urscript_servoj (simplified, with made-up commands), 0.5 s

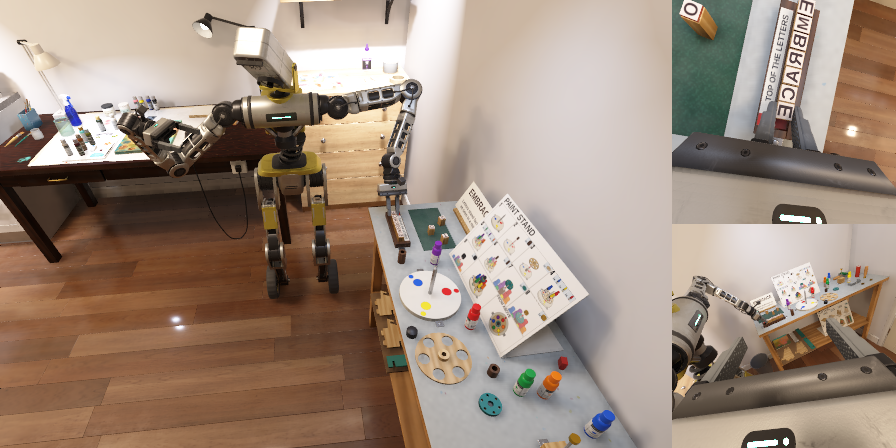R joints 15 48 42 115 -51 96 -26, 317 -305 414, 31 93 -19, 95 -32 -3, 110. L joints 22 101 -67 125 -147 28 65, 329 418 43, 49 1 -87, 1 -100 0, 21. Torso joints 449. Base. Camera 1468 98 983, -76 6 -65, 9 100 -2
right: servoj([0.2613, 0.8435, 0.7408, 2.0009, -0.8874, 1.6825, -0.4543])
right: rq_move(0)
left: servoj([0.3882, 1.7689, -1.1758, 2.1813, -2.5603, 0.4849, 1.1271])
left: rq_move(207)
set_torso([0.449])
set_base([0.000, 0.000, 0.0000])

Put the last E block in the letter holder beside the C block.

right: servoj([0.2618, 0.8439, 0.7399, 2.0010, -0.8876, 1.6818, -0.4540])
left: servoj([0.3854, 1.7606, -1.1812, 2.1688, -2.5642, 0.4725, 1.1287])
left: rq_move(183)
set_base([0.000, 0.000, -0.0004])
